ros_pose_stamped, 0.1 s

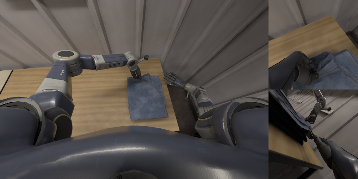R 485 -318 844, 51 45 -73, 28 71 64, 29, tips 56 103 75, 26 141 100, 4 153 102, -18 145 98, -40 123 85. L 485 -48 929, -44 -35 -83, -86 -11 50, 2, tips 15 -34 125, 23 -52 126, 4 -50 127, -13 -48 122, -27 -48 109. Base. Head 0 66. Camera 94 -1 1566, 41 0 -91, 0 -100 0
right_pose: {position: {x: 0.4853, y: -0.3183, z: 0.8439}, orientation: {x: 0.225, y: 0.902, z: 0.304, w: 0.209}}
right_gripper: {position: 0.0287}
right_thumb: {thumb_x: 0.0559, thumb_y: 0.1035, thumb_z: 0.0749}
right_index: {index_x: 0.0261, index_y: 0.1413, index_z: 0.0999}
right_middle: {middle_x: 0.0040, middle_y: 0.1530, middle_z: 0.1023}
right_ring: {ring_x: -0.0178, ring_y: 0.1448, ring_z: 0.0975}
right_little: {little_x: -0.0398, little_y: 0.1232, little_z: 0.0847}
left_pose: {position: {x: 0.4845, y: -0.0481, z: 0.9285}, orientation: {x: 0.742, y: -0.602, z: -0.062, w: 0.289}}
left_gripper: {position: 0.0024}
left_thumb: {thumb_x: 0.0154, thumb_y: -0.0336, thumb_z: 0.1254}
left_index: {index_x: 0.0230, index_y: -0.0516, index_z: 0.1260}
left_middle: {middle_x: 0.0045, middle_y: -0.0504, middle_z: 0.1270}
left_ring: {ring_x: -0.0130, ring_y: -0.0477, ring_z: 0.1222}
left_little: {little_x: -0.0268, little_y: -0.0483, little_z: 0.1093}
base: {forward: 0.0000, left: 0.0000, turn_left: 0.000}
head: {pan: 0.001, tilt: 1.150}

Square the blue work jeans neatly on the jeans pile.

right_pose: {position: {x: 0.4854, y: -0.3186, z: 0.8439}, orientation: {x: 0.225, y: 0.902, z: 0.303, w: 0.209}}
right_gripper: {position: 0.0290}
right_thumb: {thumb_x: 0.0554, thumb_y: 0.1039, thumb_z: 0.0745}
right_index: {index_x: 0.0272, index_y: 0.1438, index_z: 0.0959}
right_middle: {middle_x: 0.0038, middle_y: 0.1537, middle_z: 0.1017}
right_ring: {ring_x: -0.0177, ring_y: 0.1447, ring_z: 0.0977}
left_pose: {position: {x: 0.4864, y: -0.0492, z: 0.9311}, orientation: {x: 0.743, y: -0.596, z: -0.065, w: 0.297}}
left_gripper: {position: 0.0000}
left_thumb: {thumb_x: 0.0170, thumb_y: -0.0545, thumb_z: 0.1181}
left_index: {index_x: 0.0204, index_y: -0.0398, index_z: 0.1211}
left_middle: {middle_x: 0.0048, middle_y: -0.0421, middle_z: 0.1228}
left_ring: {ring_x: -0.0128, ring_y: -0.0467, ring_z: 0.1218}
left_little: {little_x: -0.0271, little_y: -0.0484, little_z: 0.1094}
base: {forward: 0.0002, left: 0.0000, turn_left: 0.000}
